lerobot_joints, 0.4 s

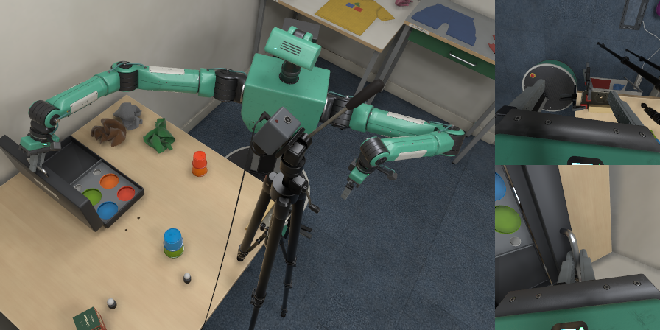R joints 111 72 -95 59 -97 76 -81, 642 -774 278, 46 -20 -86, 80 -33 51, 10. L joints 131 68 -104 125 -63 101 -60, 408 317 291, -1 0 -100, 89 -46 0, 110. Torso joints 472. Base. Camera 1243 -15 1418, -58 -4 -81, -22 97 11
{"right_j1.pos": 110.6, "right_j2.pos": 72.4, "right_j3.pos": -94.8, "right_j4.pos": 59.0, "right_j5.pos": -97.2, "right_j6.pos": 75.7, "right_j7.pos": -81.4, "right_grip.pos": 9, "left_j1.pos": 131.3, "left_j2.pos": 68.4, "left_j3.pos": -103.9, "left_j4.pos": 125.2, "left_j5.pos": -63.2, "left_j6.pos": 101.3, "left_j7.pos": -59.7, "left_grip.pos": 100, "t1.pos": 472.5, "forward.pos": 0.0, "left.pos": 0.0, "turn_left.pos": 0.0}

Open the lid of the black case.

{"right_j1.pos": 110.6, "right_j2.pos": 72.8, "right_j3.pos": -94.5, "right_j4.pos": 59.7, "right_j5.pos": -97.2, "right_j6.pos": 75.8, "right_j7.pos": -81.6, "right_grip.pos": 6, "left_j1.pos": 131.2, "left_j2.pos": 68.4, "left_j3.pos": -103.9, "left_j4.pos": 125.2, "left_j5.pos": -63.3, "left_j6.pos": 101.3, "left_j7.pos": -59.8, "left_grip.pos": 100, "t1.pos": 472.5, "forward.pos": 0.1, "left.pos": 0.0, "turn_left.pos": 0.0}
